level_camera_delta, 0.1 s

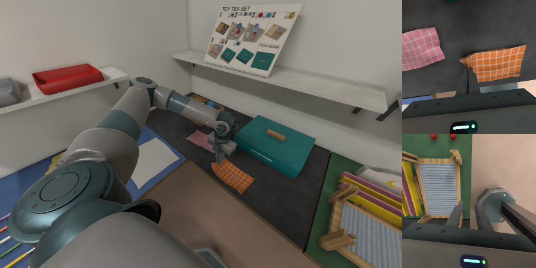R 514 396 -55, -2 100 2, -77 0 -64, 37. L 95 582 426, 2 100 1, 73 -1 -69, 3. Base. Head 38 42. Camera 1378, 0 67 74, 100 0 0

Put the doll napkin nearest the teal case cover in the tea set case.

R500500500 L503479497501500500502 B500500500 E500500
